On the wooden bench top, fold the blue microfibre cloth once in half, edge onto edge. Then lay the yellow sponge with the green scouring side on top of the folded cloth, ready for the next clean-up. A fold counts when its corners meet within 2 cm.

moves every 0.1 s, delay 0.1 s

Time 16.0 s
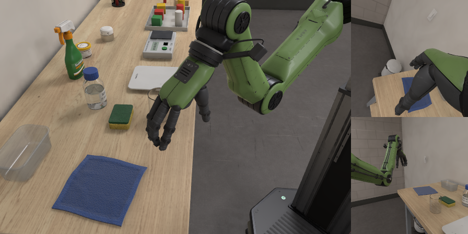C540 R501597363500600500423500436096t515488623i521606624m504606625r487607622e550607408

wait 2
Ri501500500r500489501
Ri502500500m501500500r500458494
Rm502500500r502436467
Rm502500500r503447447
Ri501500500r502475456
Rr501495477
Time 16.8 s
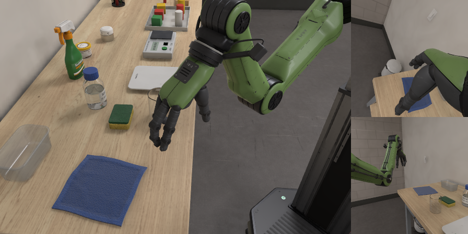C540 R501597363500600500423500436096t515488623i523606624m506606625r489544593e550607408

Rr500499493
Rt500501500i500499500m500499500r500500494
R493506500500502500500t500509501i500488501m500491500r500501496
R482515500499504500500t500511501i500485501m500488500
R470526501499507501500t500515501i500486500m500488500
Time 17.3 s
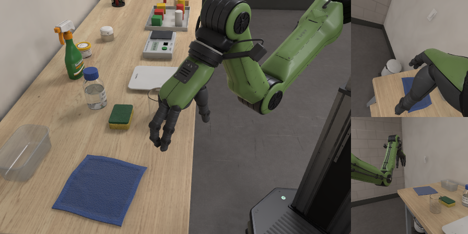C540 R500597363500600500422500437096t515490623i524602625m506604625r490540567e550607409

R463533503499509500500t500512500i500489500m500488500
R460536504499510500500t500513500i500488500m500488500
R459537506499510500500t500514500i500487500m500488500
R460537507498510501500t500513500i500488500m500488500
R460537509498510501500t500511500i500489500m500488500
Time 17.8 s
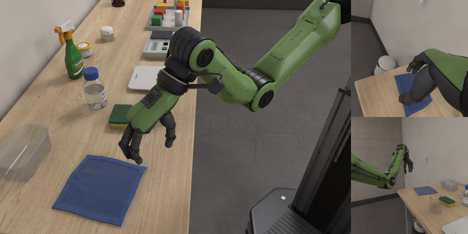C540 R482613364500600499414500449057t515511624i524580625m506584625r490540566e546610415

R461538510497510501500t500509500i500495500m500488500
R461538511497510501500t500502500i500496500m500495500
R464536513497510501500t500502500i500498500m500496500
R468533513497509501500t500499500i500499500m500499500
R472530513497508501500t501511498i500495499m500494498r500500498
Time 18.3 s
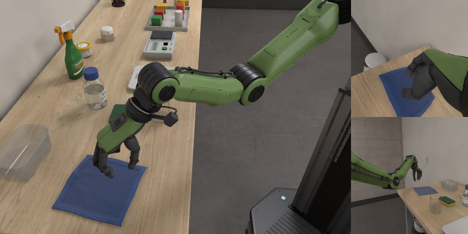C540 R462633370499600495406498465034t515521624i524570625m506571625r490540566e542609421

R477525511497507501500t500503500i500499500m500499500r501500500
R485517508498505501500t501510498i500495499m500495499r500500499
R494507504t499497501i500502501m500502501r500500501
R499501501
hold
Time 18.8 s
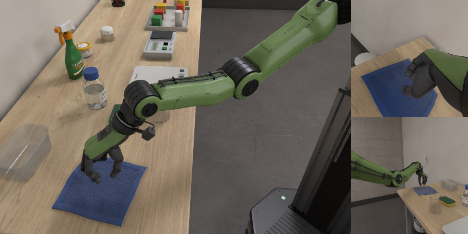C540 R453644374498600491403496475022t516529623i524566625m506566625r490540565e539606424

Ri500501500
R500507501
R500518501500500500500
R501525501
R501524500
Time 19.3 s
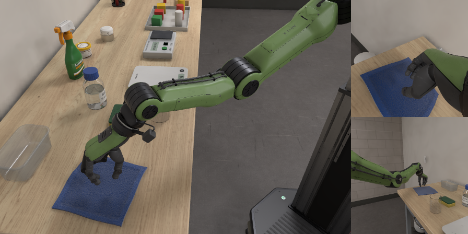C540 R453647375498600491403495475029t515525625i524569626m506569625r490540566e540607424

R500520500
R500515500
R506509501500499500500
R515504503502498500500
R521501505502497500500
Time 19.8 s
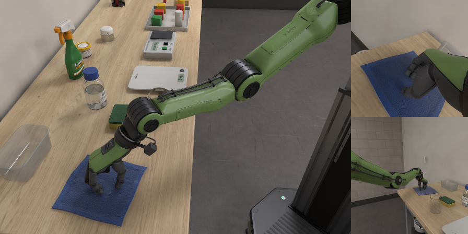C540 R453656375498600491403496475029t515525624i524569626m506569625r490540566e541609424

R524501506502497500500t500499500
R525501506502497500500
R524501505502497500500
R524501505502497500500t500498500
R524501505502497500500
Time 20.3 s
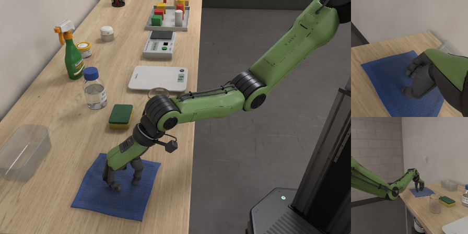C540 R465656377497600495405496470028t515526624i524569626m506569625r490540566e549622430

R524501506502497499500
R523501506502497499500
R521501505502497500500
R519500504501497500500
R513493502t501498501
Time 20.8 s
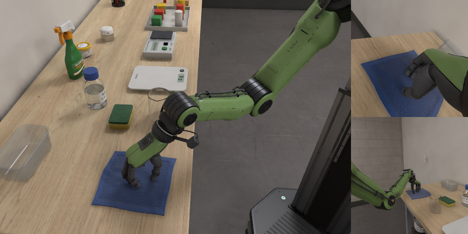C540 R477656380497600498407497465029t515525624i524569626m506569625r490540566e556630434

R505483501
R489476500500504499500
R473475502498509498500t500501500
R463481503496513497500
R460490504495514496500
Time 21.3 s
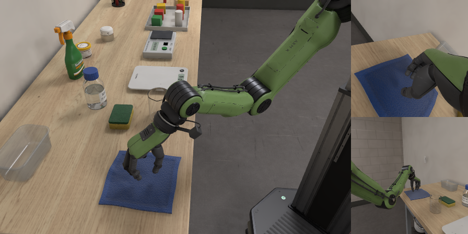C540 R475648381499600497405498469031t516523625i524569626m506569625r490540566e553627433

R461497503496512496500
R463499504497509498500
R468500503498505499500
R475501503499502500500
R484500502
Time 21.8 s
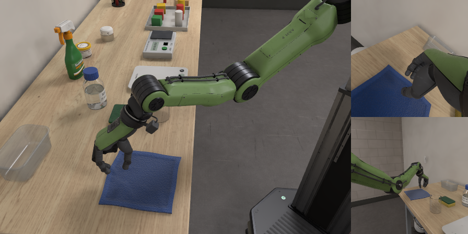C540 R456646383503600491401502487030t516524625i524569626m506569625r490540566e541612429

R493500502500500501500
hold
hold
R500501501500501500500
R498505505498504500500
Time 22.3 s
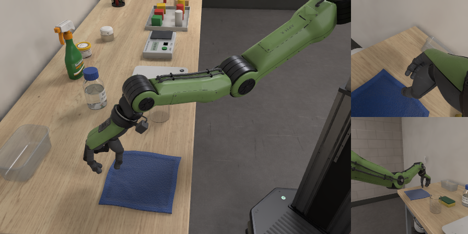C540 R452646383503600491401502487030t515524625i524569626m506569625r490540566e538607428

R496510509496507501500
R496515509495508501500
R498516506495507501500
R500517503
R500515501499501500500
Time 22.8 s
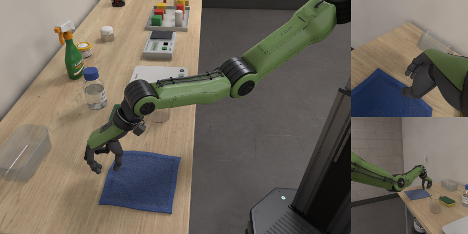C540 R451651386501599485400500498030t515524625i524569626m506569625r490540566e539611431

R500512500
R500508500
R500504500
hold
hold
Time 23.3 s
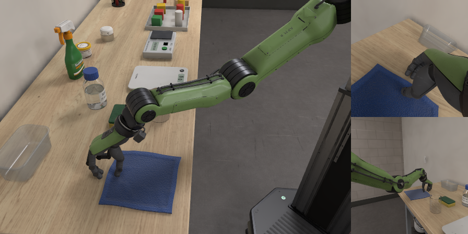C540 R450656387500599484400500499030t516524625i524569626m506569625r490540566e540611431

R500502500t499506500i500494500m500495500
hold
Rt500506500i500494500m500495500
Rt500506500i500494500m500495500
Rt500506500i500494500m500495500
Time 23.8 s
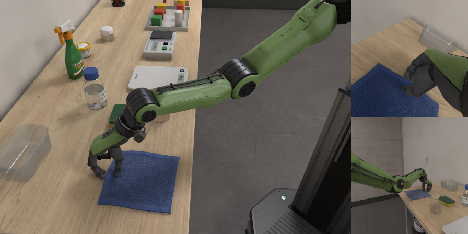C540 R451656387500599484400500498020t515529625i524563626m506564625r490540566e540611431

Rt500507500i500494500m500495500
Rt500507499i500494500m500495500
Rt499508499i500494500m500495500
Rt499507499i500493499m500495500
Ri500493499m500495500
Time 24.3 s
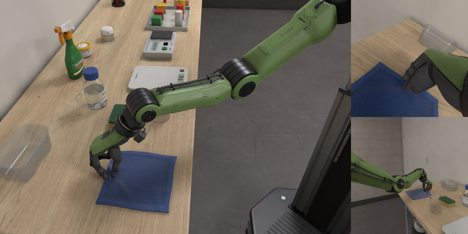C540 R451656386500599484400500498004t515537625i524554626m506556626r490540566e540611431

Rt500506500i500494499m500495500
Rt500507500m500494500
Rt500504499m500494499
Rt500506498i499497499m500497498
Rt501522491i496490496m499490494r500500498
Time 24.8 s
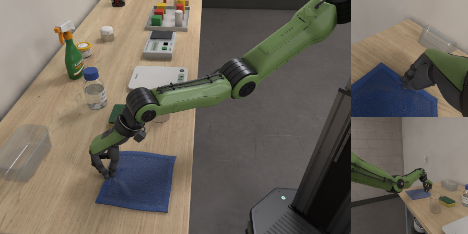C540 R450656387500599483400500498000t515538626i525550626m506552627r490540566e540611431

Rt504537482i494484492m498483489r500500497
Rt506547473i492479489m498478486
Ri492479489r500500497
Rr500500497
hold
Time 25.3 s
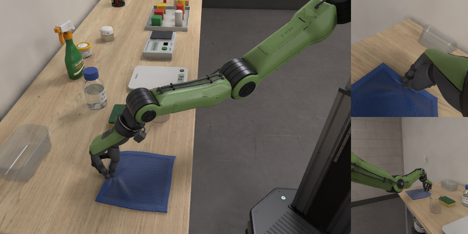C540 R451656386500599483400500498000t515541625i523545624m506552626r490540562e540611431

R501498501500500501500i494486492r500500497
R504491500499500502500
R508486500498499506500r500501497
R514482499496498510500
R518484499495497512500r500501498
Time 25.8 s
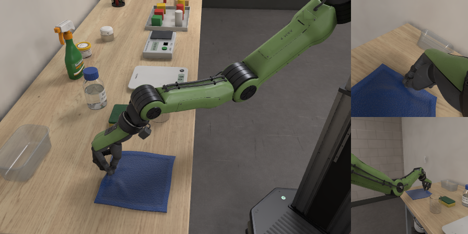C540 R452652386495598482400494498000t514542625i523543623m506552626r490541558e542615433

R517487498495496512500r500501498
R512492498496497508500
R506497499498499504500r500501499
R501499499r500501499
hold
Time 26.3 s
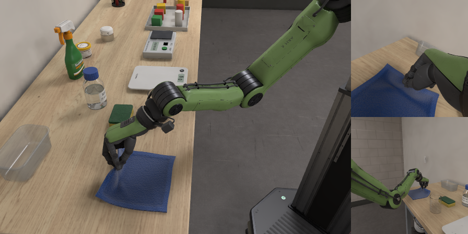C540 R458647386481595475402479494000t514542625i523543623m506553626r490542556e550627440

hold
hold
R507496499498498505500
R513493499496496510500
R515493500498493513500
R513494499501491513500
